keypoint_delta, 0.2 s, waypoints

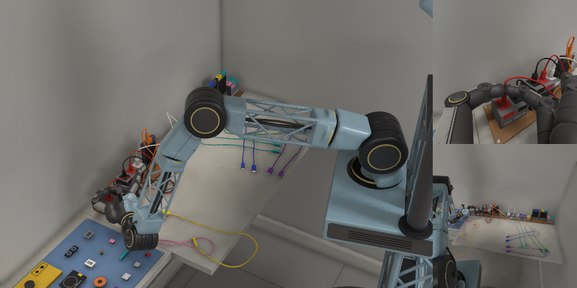R -387 1378 1540, -49 6 87, 87 1 49, 0, tips 0 -12 158, 30 114 165, 0 8 161, -30 112 167. Base. Camera 2290, -1 61 79, 100 2 0

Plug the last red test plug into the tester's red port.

R501507499500500500500500500t500510494i500496503m500484490r500499500 B500500500
